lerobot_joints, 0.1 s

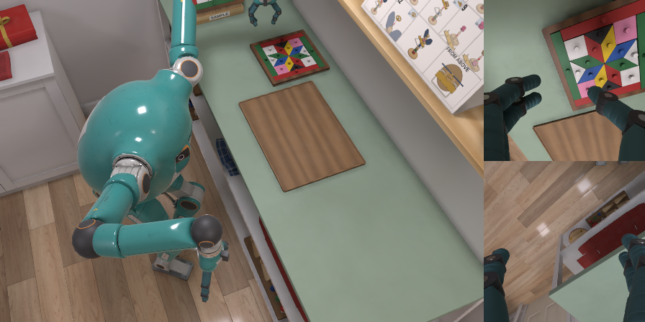R joints 37 124 8 92 -56 104 106, 407 -452 247, 0 0 -100, 0 100 0, 126, tips 0 -75 146, 12 74 147, -12 74 147. L joints 88 138 -62 91 -61 97 -2, 284 618 199, 0 0 -100, 97 26 0, 54, tips 0 36 146, 12 -35 147, -12 -35 146. Torso joints 374. Base. Camera 620 -884 1443, -16 54 -82, 96 26 -1
{"right_j1.pos": 36.7, "right_j2.pos": 124.4, "right_j3.pos": 7.6, "right_j4.pos": 91.5, "right_j5.pos": -56.3, "right_j6.pos": 103.5, "right_j7.pos": 105.8, "right_grip.pos": 100, "right_thumb_x.pos": 0.0, "right_thumb_y.pos": -74.9, "right_thumb_z.pos": 145.6, "right_index_x.pos": 11.5, "right_index_y.pos": 73.6, "right_index_z.pos": 146.7, "right_middle_x.pos": -11.5, "right_middle_y.pos": 73.6, "right_middle_z.pos": 146.7, "left_j1.pos": 88.2, "left_j2.pos": 137.8, "left_j3.pos": -62.4, "left_j4.pos": 91.1, "left_j5.pos": -61.1, "left_j6.pos": 97.0, "left_j7.pos": -1.7, "left_grip.pos": 43, "left_thumb_x.pos": 0.0, "left_thumb_y.pos": 36.1, "left_thumb_z.pos": 145.6, "left_index_x.pos": 11.5, "left_index_y.pos": -35.0, "left_index_z.pos": 146.8, "left_middle_x.pos": -11.5, "left_middle_y.pos": -34.8, "left_middle_z.pos": 146.5, "t1.pos": 373.6, "forward.pos": 0.0, "left.pos": 0.0, "turn_left.pos": 0.0}

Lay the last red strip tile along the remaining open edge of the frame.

{"done": true}
